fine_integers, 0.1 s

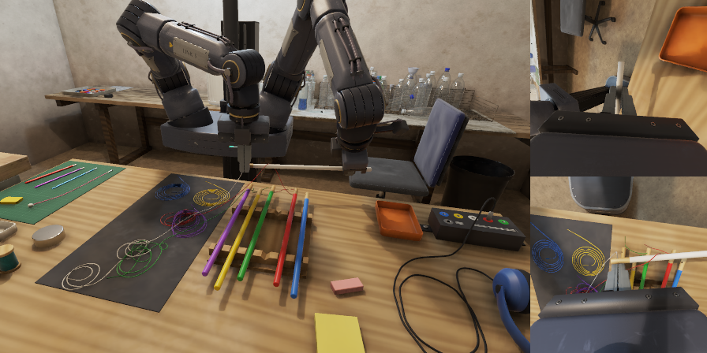R 453 167 86, -9 -2 -100, -15 99 -1, 0. L 401 415 84, -61 9 -79, 79 12 -60, 9. Camera 1067 322 368, -89 -15 -44, -18 98 2
45345,16707,8624,2261,-30386,193,28,40122,41514,8382,-17200,-18836,4938,903

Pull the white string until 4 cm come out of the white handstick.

45979,16819,8594,2258,-30395,172,0,40125,41518,8383,-17205,-18838,4942,641
